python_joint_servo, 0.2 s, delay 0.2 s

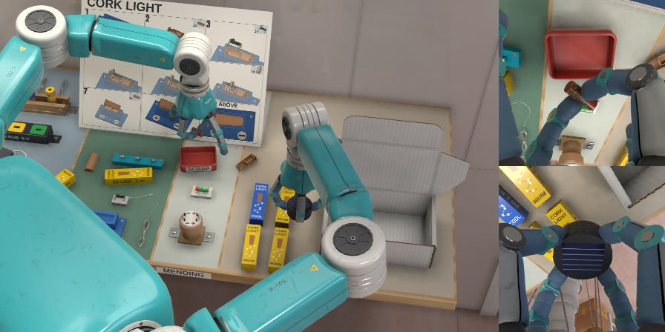R joints 96 37 -77 81 98 -89 -161, 514 -94 129, 1 1 -100, -71 -70 -1, 39, tips 0 -26 121, 27 0 122, 0 26 122, -25 0 121. L joints 91 53 -82 86 -82 82 57, 530 218 87, 1 0 -100, 100 9 1, 5, tips 0 9 110, 75 0 122, 0 -9 110, -75 0 122. Torso joints 360. Base. Camera -279 -766 1320, 48 49 -72, 72 -69 1
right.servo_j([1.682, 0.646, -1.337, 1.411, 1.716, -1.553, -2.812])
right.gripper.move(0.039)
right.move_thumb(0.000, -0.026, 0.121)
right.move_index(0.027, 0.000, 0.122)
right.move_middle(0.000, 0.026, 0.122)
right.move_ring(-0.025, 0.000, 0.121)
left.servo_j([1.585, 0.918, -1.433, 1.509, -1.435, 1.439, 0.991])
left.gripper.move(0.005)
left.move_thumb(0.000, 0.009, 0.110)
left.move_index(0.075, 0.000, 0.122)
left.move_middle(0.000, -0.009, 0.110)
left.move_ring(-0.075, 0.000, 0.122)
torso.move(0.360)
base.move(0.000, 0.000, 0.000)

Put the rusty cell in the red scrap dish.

right.servo_j([1.682, 0.646, -1.337, 1.410, 1.716, -1.553, -2.813])
right.gripper.move(0.024)
right.move_thumb(0.000, 0.005, 0.101)
right.move_index(-0.016, -0.002, 0.089)
right.move_middle(0.003, -0.015, 0.091)
right.move_ring(0.013, -0.003, 0.095)
left.servo_j([1.567, 0.911, -1.441, 1.512, -1.451, 1.420, 0.998])
left.gripper.move(0.000)
left.move_thumb(0.000, 0.003, 0.106)
left.move_middle(0.000, -0.001, 0.104)
